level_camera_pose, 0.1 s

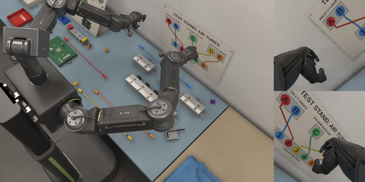R 254 1006 793, 37 89 25, 65 -44 62, 14, tips 14 21 91, 14 58 91, 5 36 63, -8 34 55, -18 33 50. L 13 1036 1054, 29 89 36, -68 45 -58, 14, tips 14 -21 90, 14 -58 92, 6 -37 62, -8 -34 55, -18 -33 50. Base. Camera 1235, -1 86 51, 100 1 0
R563751448537589525565456562014t500500500i500500500m500500500r500500500l500500500 L503759513529589536432545442014t500500500i500500500m500500500r500500500l500500500 B500500500

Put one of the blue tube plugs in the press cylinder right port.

R564759448538592506568468565014i499500500 L504766513512592538426534442014t500501501
